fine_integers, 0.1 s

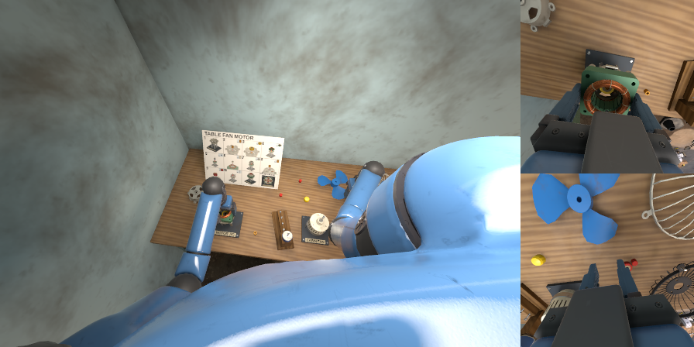R 325 -590 908, 0 0 -100, -42 -91 0, 36. L 449 19 947, 0 0 -100, -47 -88 0, 88. Base. Camera 97 -25 1757, 50 -19 -84, -35 -94 0
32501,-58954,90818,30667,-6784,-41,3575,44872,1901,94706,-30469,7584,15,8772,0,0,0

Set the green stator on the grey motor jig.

32442,-58949,90844,30669,-6785,-29,3575,44796,1926,94476,-30469,7582,-4,7773,-7,8,0
